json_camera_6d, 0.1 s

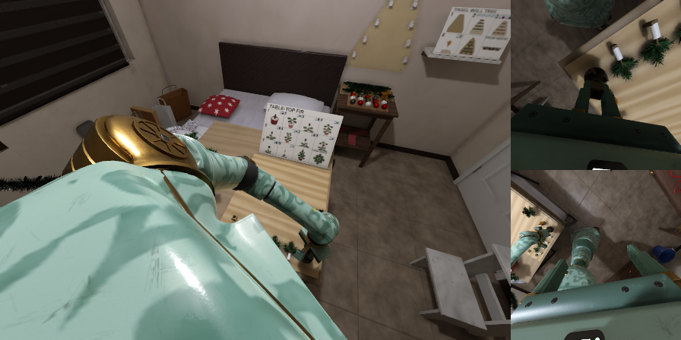R 398 184 64, 0 66 75, 56 62 -55, 110. L 199 308 699, 0 67 74, -44 -66 61, 19. Base. Head 56 49. Camera 820, 0 -66 -75
{"right": {"position": [0.398, 0.184, 0.064], "rotation": [0.831, -0.414, 0.371, 0.556, 0.623, -0.550], "gripper": 0.110}, "left": {"position": [0.199, 0.308, 0.699], "rotation": [-0.899, 0.327, -0.291, -0.438, -0.665, 0.605], "gripper": 0.019}, "base": [0.000, 0.000, 0.000], "head": [0.982, 0.847]}

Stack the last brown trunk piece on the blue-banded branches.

{"right": {"position": [0.398, 0.184, 0.064], "rotation": [0.831, -0.414, 0.371, 0.556, 0.623, -0.550], "gripper": 0.110}, "left": {"position": [0.200, 0.305, 0.697], "rotation": [-0.899, 0.327, -0.291, -0.438, -0.664, 0.606], "gripper": 0.000}, "base": [0.000, 0.000, 0.000], "head": [0.982, 0.847]}
